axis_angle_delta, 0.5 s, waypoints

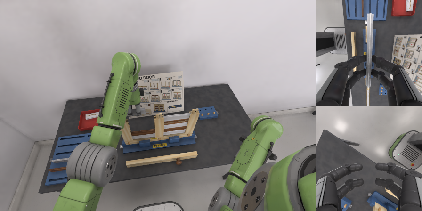R 300 -463 919, -5 -11 -99, -58 82 -6, 25, tips 18 -20 131, 18 20 131, -18 20 130, -18 -20 131. L 526 34 1086, 0 1 -100, 100 -1 0, 4, tips 18 10 146, 18 -10 147, -18 -11 146, -18 10 146. Base. Head -9 52. Camera 108 -13 1639, 61 -9 -78, -15 -99 0

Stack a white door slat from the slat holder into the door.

right position: 0.0 0.0 -0.1; gripper: 2.5; thumb: 0.0 0.0 -0.1; index: 0.0 0.0 0.0; middle: 0.0 -0.1 0.0; ring: 0.0 0.0 0.0
left position: -0.1 -4.9 -0.7; rotation: -0.87 -0.49 0.01 0.5; gripper: 0.0; thumb: 0.0 -1.5 -0.8; index: 0.0 2.2 -1.2; middle: 0.0 2.1 -1.1; ring: 0.0 -2.1 -1.1
base: 0.0 0.0 0.0
